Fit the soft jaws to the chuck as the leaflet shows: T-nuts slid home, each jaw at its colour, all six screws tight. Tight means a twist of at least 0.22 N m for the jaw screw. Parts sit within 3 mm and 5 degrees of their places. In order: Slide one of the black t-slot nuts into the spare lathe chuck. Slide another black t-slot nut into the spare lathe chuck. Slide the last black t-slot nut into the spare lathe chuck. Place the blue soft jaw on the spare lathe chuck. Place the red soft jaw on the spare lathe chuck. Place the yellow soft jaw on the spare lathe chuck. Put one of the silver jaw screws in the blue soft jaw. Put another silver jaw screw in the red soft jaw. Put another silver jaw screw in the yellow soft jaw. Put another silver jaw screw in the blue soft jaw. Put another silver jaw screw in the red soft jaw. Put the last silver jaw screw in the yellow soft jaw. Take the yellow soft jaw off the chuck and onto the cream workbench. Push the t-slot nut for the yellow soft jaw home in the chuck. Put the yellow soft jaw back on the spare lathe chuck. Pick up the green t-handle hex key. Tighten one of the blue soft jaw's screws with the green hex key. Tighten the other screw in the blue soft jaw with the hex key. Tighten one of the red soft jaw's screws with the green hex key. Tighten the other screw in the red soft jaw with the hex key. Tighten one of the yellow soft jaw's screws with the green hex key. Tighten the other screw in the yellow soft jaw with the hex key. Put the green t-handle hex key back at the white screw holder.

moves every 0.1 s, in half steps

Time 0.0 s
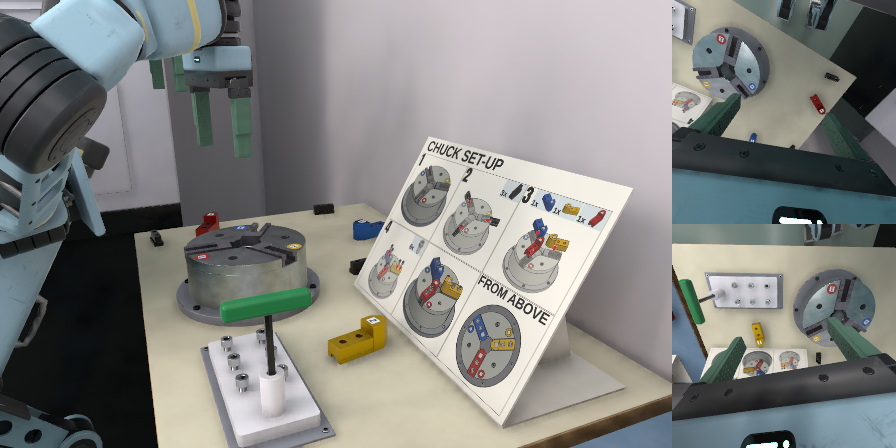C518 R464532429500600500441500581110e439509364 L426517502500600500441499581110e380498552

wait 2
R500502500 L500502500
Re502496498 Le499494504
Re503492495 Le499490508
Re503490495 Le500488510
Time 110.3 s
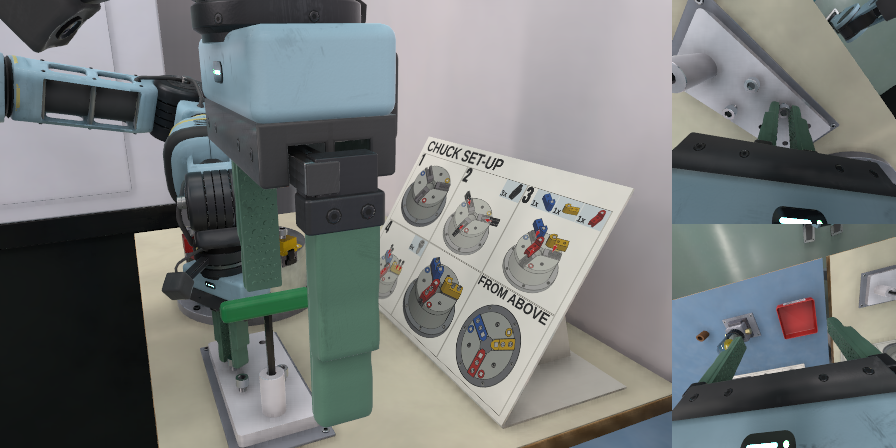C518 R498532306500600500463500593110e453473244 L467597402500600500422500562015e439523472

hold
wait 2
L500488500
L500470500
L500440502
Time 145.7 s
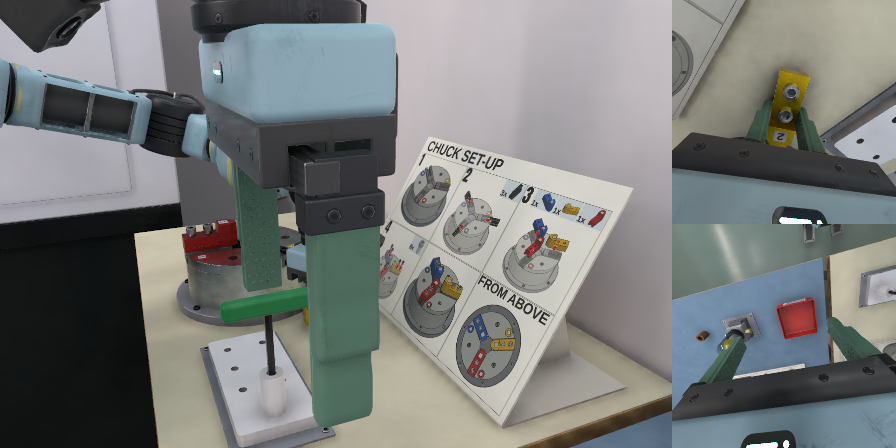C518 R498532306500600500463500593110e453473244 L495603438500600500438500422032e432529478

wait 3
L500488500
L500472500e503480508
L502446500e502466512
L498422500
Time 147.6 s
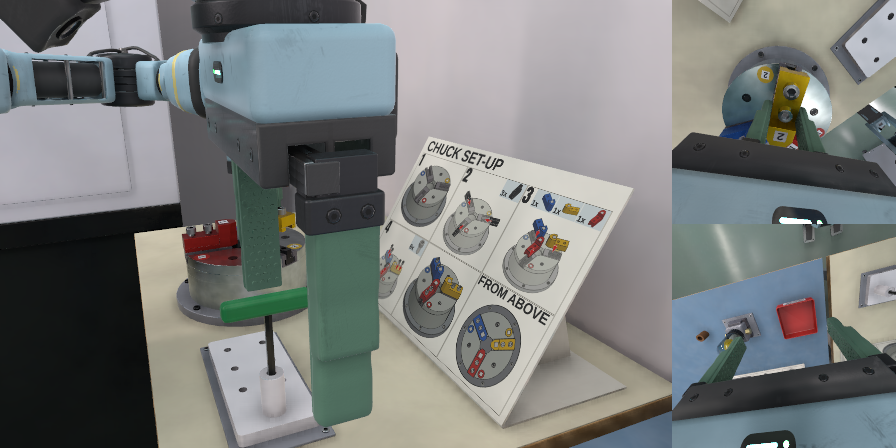C518 R498532306500600500463500593110e453473243 L472568463500600500438500422032e406511503

hold
hold
L500516500
L502532500
L502534500
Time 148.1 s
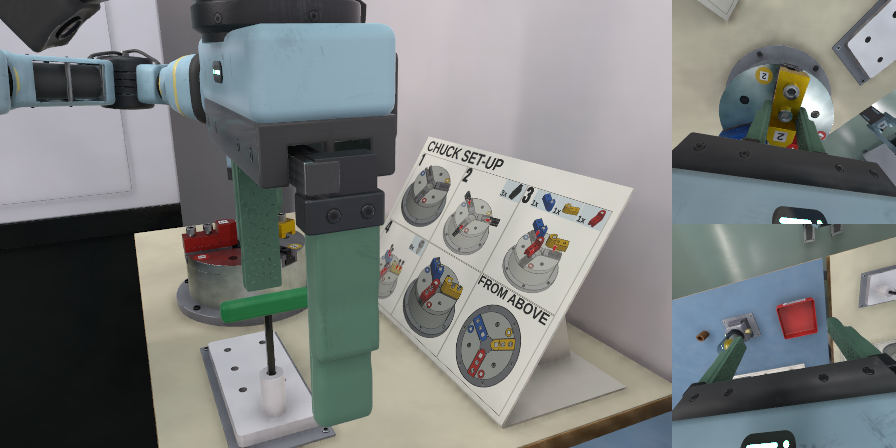C518 R498532306500600500463500593110e453473244 L472572463499600500438500422032e406513503

L500528500
L498522500
L500516500e500500500
L500512500
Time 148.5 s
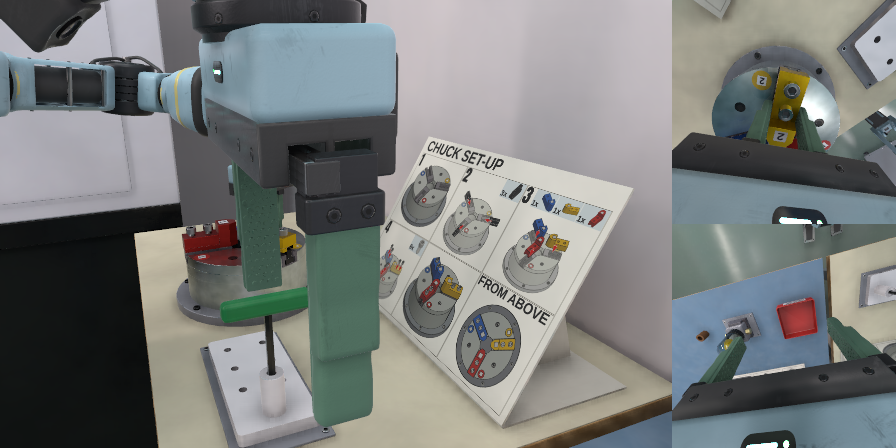C518 R498532306500600500463500593110e453473244 L472577463500600500438500422032e406515503

L500510500
L500508500
hold
hold
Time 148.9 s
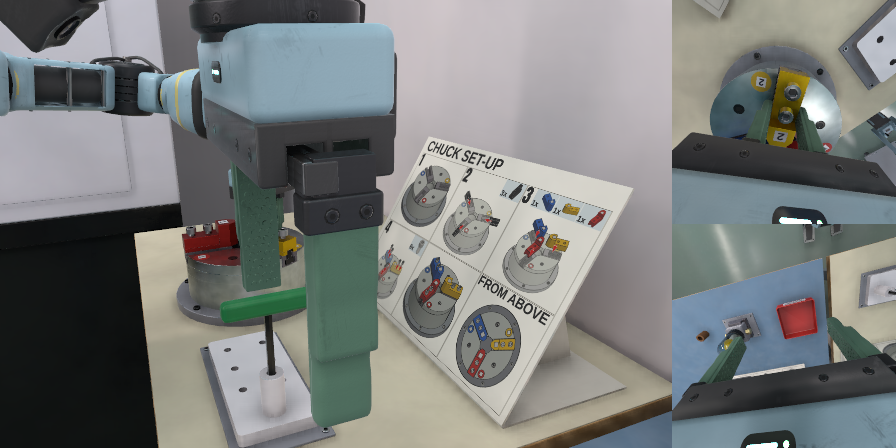C518 R497532306500600500463500593110e453473244 L472578463500600500438500422032e406515503

L500502500500500500515
L500500500500500500514
L500498500
L500494500
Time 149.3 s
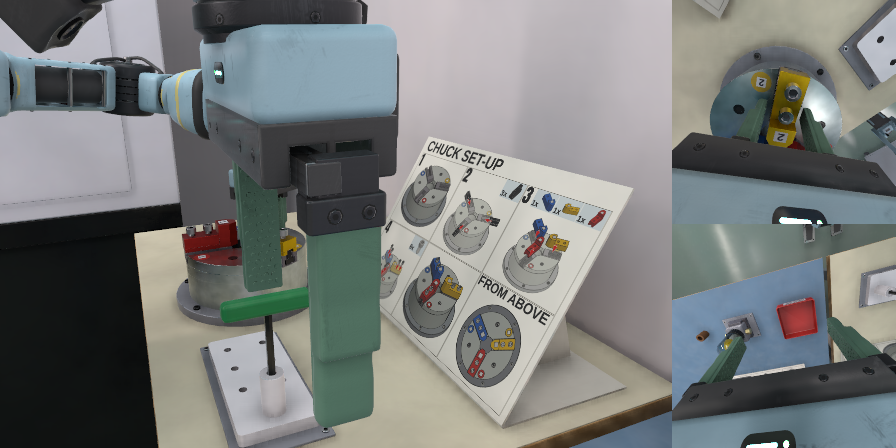C518 R498532306500600500463500593110e453473244 L472578463500600500438500422046e406515503

L500484500
L500470500
L500448498
L501430492500498500497
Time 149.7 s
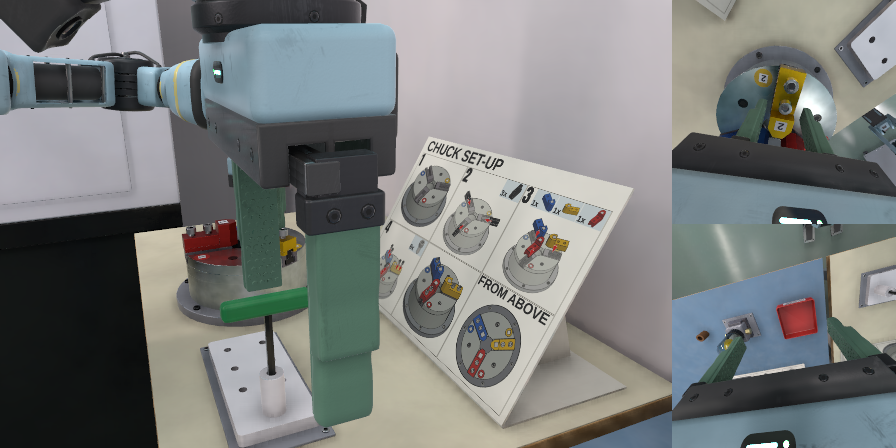C518 R498532306500600500463500593110e453473244 L472571463500600500438500422046e406512503

L503430473500492500497
L506446450500484500500
L509470423500476500500
L513488402500470500500e562490463
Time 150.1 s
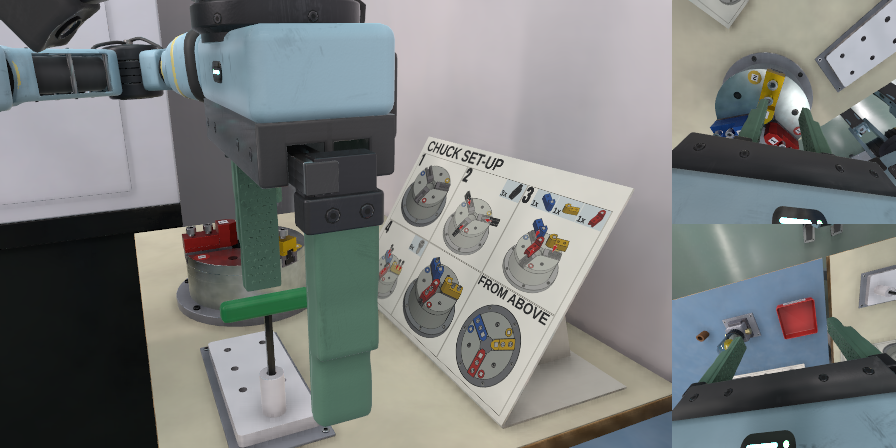C518 R498532306500600500463500593110e453473244 L473559452500600500447500415043e412508500

L516498392500462502500e571492451
L515500388500456500497
L515500386500452500500
L515502388498452500500
